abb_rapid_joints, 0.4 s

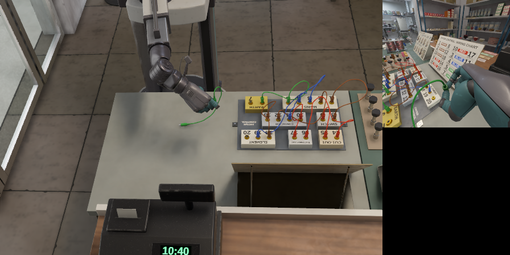R joints -13 86 111 52 -66 -27, 637 312 209, -34 51 -79, 79 61 6, 0, tips 18 39 103, 19 60 104, 7 32 70, -8 29 64, -16 32 56. Torso joints 696. Base. Camera 1809 494 1484, -63 -15 -76, -13 99 -9
MoveAbsJ [-12.9,86.1,111.5,51.6,-65.6,-26.9], vmax, fine, tool0;
g_MoveTo 0.0;
Set_thumb [17.9,39.1,103.4];
Set_index [19.4,60.2,103.9];
Set_middle [6.7,32.0,70.1];
Set_ring [-7.7,28.6,63.9];
Set_little [-16.5,31.6,55.8];
Set_torso [696.3];
Set_base [0.0,0.0,0.0];

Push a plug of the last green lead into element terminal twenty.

MoveAbsJ [-19.1,81.1,168.7,51.4,-65.7,-26.8], vmax, fine, tool0;
Set_thumb [19.3,48.9,97.4];
Set_index [20.3,50.5,98.2];
Set_middle [6.6,31.9,70.7];
Set_ring [-7.9,28.7,62.2];
Set_little [-16.4,30.9,56.7];
Set_base [0.0,-0.1,0.0];
